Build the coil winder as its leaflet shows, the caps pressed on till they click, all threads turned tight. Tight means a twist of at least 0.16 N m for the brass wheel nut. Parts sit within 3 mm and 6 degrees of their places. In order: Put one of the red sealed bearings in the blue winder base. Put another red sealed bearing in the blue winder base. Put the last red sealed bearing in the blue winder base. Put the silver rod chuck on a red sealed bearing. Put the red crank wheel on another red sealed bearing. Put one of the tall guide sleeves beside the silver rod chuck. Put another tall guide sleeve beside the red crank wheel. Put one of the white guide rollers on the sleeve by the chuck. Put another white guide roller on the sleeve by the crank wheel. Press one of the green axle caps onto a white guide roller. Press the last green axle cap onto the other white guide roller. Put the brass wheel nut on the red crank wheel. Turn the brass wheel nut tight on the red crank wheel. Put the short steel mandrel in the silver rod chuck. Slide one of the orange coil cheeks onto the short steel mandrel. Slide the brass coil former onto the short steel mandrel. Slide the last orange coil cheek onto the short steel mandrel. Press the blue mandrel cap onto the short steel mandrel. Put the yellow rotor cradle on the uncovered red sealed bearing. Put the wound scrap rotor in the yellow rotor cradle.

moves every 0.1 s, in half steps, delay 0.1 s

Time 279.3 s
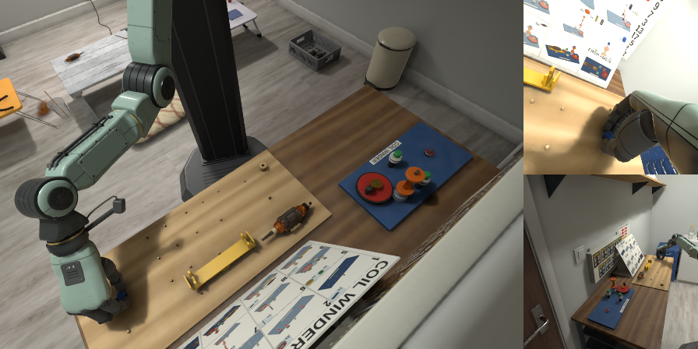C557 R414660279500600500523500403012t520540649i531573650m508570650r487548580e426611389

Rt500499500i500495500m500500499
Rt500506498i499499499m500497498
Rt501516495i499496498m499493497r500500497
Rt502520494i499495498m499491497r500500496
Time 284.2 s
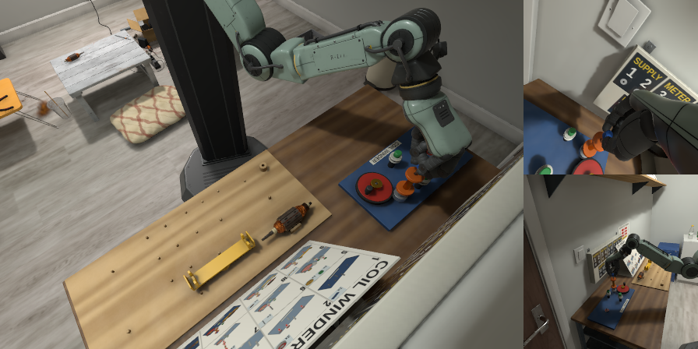C557 R578625336501600499555498416006t519544648i531570649m508568650r487551567e496606407

R500510500
R500510500
R500510500
R500510500
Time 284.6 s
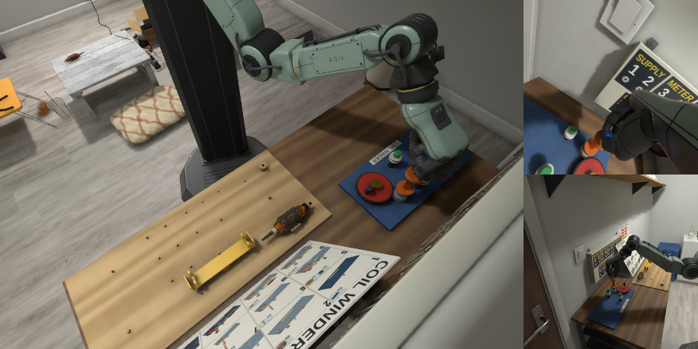C557 R578628336501600499555498416006t519544648i531570649m508568650r487551567e495607407

R500510500
R500510500
R498512499
R498512499
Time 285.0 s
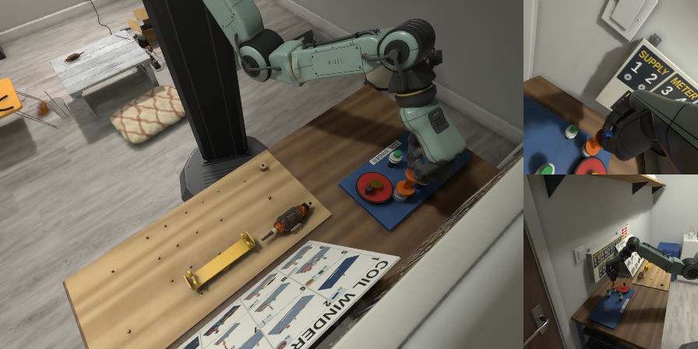C557 R578630336501600499555498416006t519544648i531570649m508568650r487551567e495607408

R499514502499500502500t501515495i498491497m500492496
Rt502518494i498490497m500491496
Rt502520493i498489497m500490496
Rt502521492i498489496
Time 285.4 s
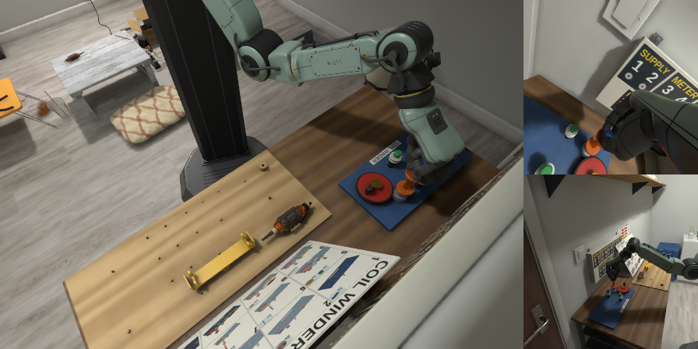C557 R578630336501600498555498416005t519544648i531570649m508567650r487551567e495608408

hold
R501500498500500500500
hold
hold
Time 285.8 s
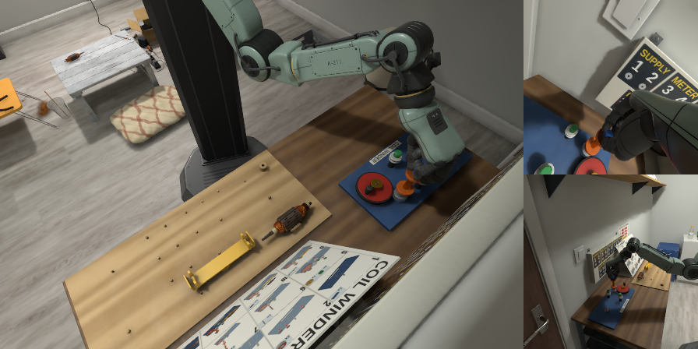C557 R578630336501600498555497416005t520544648i531569649m509567650r487551567e495608408

R499502502
R499502502
Rt501514496i498493498m499493497
Rt500503499i499498499m500498499
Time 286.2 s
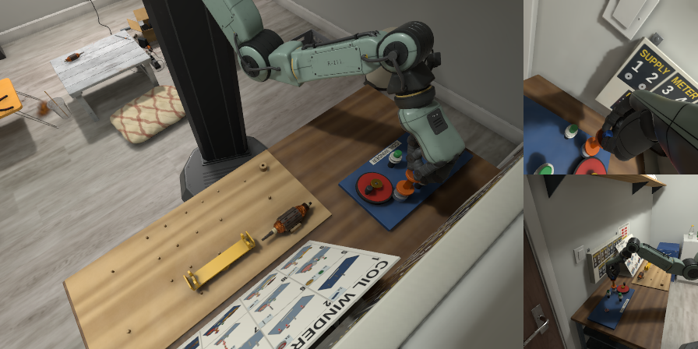C557 R578630336501600497555497416005t520544648i532569649m509567650r487551567e495608408

Rt500499500i500501500m500501500
hold
Ri500501500m500501500
Rt500500499i500501500m500501500
